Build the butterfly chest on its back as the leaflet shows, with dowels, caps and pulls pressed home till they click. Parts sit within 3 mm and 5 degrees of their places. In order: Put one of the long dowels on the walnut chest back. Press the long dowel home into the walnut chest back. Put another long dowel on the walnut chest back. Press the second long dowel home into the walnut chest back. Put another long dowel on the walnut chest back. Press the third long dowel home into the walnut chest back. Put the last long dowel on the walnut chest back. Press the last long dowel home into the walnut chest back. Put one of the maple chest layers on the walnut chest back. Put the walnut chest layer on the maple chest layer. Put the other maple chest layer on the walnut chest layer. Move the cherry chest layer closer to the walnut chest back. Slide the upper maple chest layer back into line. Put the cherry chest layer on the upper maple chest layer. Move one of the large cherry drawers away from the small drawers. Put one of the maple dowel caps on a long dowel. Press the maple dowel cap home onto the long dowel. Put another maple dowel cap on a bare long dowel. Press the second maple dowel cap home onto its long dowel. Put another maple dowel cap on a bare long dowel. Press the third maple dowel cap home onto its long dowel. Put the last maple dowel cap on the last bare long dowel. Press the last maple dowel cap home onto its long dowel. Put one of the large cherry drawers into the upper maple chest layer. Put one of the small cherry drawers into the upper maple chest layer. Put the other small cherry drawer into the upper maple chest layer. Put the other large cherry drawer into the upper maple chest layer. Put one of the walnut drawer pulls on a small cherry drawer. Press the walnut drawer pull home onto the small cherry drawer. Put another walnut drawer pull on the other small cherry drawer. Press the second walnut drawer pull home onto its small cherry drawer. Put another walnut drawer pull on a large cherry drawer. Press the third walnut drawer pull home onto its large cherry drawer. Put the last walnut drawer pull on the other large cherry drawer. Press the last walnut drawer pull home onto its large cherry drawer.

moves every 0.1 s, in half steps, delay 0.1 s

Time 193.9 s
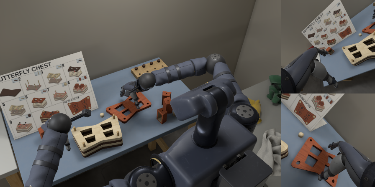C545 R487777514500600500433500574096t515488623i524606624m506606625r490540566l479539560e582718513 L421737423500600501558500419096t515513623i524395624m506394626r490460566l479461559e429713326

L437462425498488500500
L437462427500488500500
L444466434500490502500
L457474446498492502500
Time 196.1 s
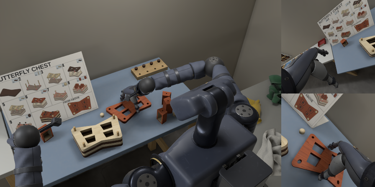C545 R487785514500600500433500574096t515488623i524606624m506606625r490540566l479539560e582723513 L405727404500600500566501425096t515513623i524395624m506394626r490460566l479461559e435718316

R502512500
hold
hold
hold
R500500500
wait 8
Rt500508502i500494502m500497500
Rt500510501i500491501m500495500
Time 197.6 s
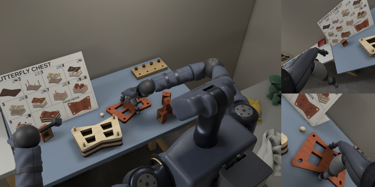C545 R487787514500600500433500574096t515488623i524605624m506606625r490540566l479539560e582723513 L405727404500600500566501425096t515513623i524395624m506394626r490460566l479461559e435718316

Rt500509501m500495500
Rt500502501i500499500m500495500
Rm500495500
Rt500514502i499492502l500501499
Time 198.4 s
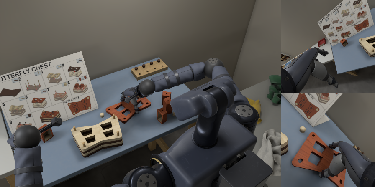C545 R487787514500600500433500574091t515496624i524601625m507602625r490540563l479539557e582723513 L405727404500600500566501425096t515513623i524395624m506394626r490460566l479461559e435718316

Rr500500497l500500498
Rr500500497l500500498
hold
Rm499485501r500501497l500501498
R500492500
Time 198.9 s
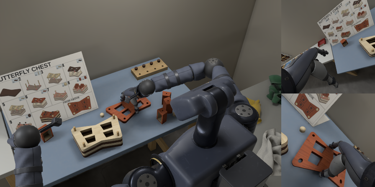C545 R487787514500600500433500574091t515496624i523601624m507602625r490540559l479539554e582724513 L405727404500600500566501425096t515513623i524395624m506394626r490460566l479461559e435718316

R500480502
R500466502t501530501i500482503r500501499l500501498
R500456502e502472502
R502442502e505466503
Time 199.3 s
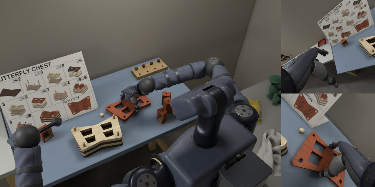C545 R487782514500600500433500574091t515496624i524601625m507602625r490541557l478541552e582720513 L405727404500600500566500425096t515513623i524395624m506394626r490460566l479461559e435718316

R503432504r499501499l500501499e506464501
R501426504e504464501 Le499502504
R500426502e506460499
R502434502
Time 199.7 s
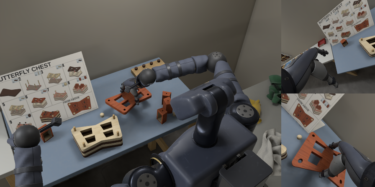C545 R488768515500600500433500574091t515495624i524601625m507602625r490542556l478542551e584712513 L405728404500600500566500425096t515513623i524395624m506394626r490460566l479461559e435718316

R500442502
R502466502
hold
hold
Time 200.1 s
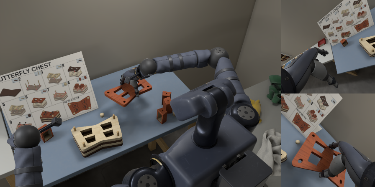C545 R488758515500600500433500574091t515495624i524601625m507601625r490542556l478542551e584709513 L405727404500600500566501425096t515513623i524395624m506394626r490460566l479461559e435718316

hold
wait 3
R497492492500502500500
R493484485500504500500
R487480468500508502500
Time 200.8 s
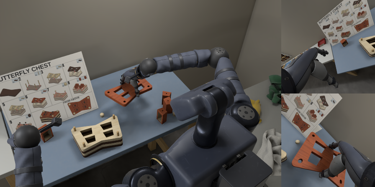C545 R488757514500600500434500575091t515495624i524601625m507601625r490542556l478542551e583708513 L405727404500600500566500425096t515513623i524395624m506394626r490460566l479461559e435718316

R480484451500510502500
R472488432502512500500
R466490418502516500500e430478481
R465494409500518500500
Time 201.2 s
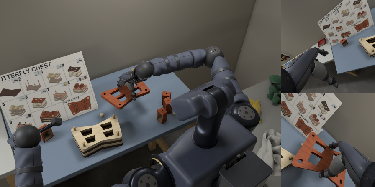C545 R483754502500600501440499580091t515495624i524601625m507601625r490542556l478542551e572705510 L405727404500600500566501425096t515513623i524395624m506394626r490460566l479461559e435718316

R464498405500518500500
R462500405500518500500
R462504407500518500500t502531500m498486500r500501499
R465510413500516500500e417494451
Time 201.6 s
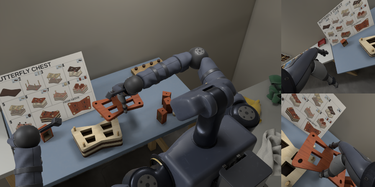C545 R474754482500600501452499588091t515495624i524601625m507601625r490542556l478542551e553704502 L405727404500600500566500425096t515513623i524395624m506394626r490460566l479461559e435718316

R471516422500514500500
R478524443500512500500
R486528464500508500500
R493518485500504500500
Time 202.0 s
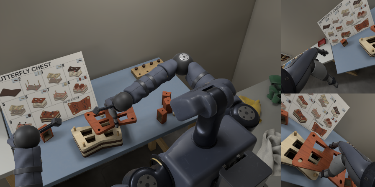C545 R468759467500600501461499592091t515496624i523601625m506602625r490543555l478542550e541705494 L405728404500600500566501425096t515513623i524395624m506394626r490460566l479461559e435718316

R499506494
hold
hold
hold
hold
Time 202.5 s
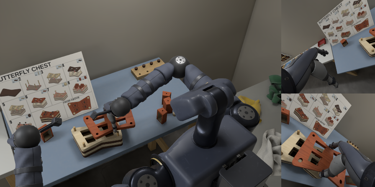C545 R468760466500600501462499592091t515496624i523601625m506602625r490543555l478542550e540706494 L405727404500600500566501425096t515513623i524395624m506394626r490460566l479461559e435718316

hold
R483498493
R463500486
R448500478t500530500i501481502
R441502477
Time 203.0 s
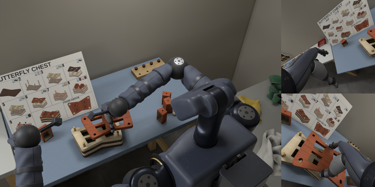C545 R463760464500600501462499593091t515496624i523601625m506602625r490543555l478542550e535706489 L405727404500600500566501425096t515513623i524395624m506394626r490460566l479461559e435718316

R452508482
R467516487
R485516494
R495514497
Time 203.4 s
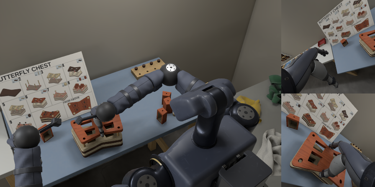C545 R453763461500600501462499592091t515496624i524601625m506602625r490543555l478542550e529709483 L405728404500600500566501425096t515513623i524395624m506394626r490460566l479461559e435718316

R502512500
R502510500
R500506502
Re502496502
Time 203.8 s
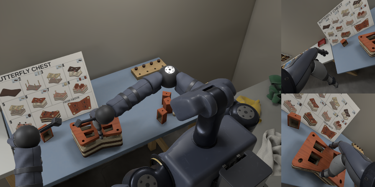C545 R453766460500600501462499592091t515496624i524601625m506602625r490543555l478542550e529710483 L405727404500600500566501425096t515513623i524395624m506394626r490460566l479461559e435718316

hold
R502498500
hold
hold
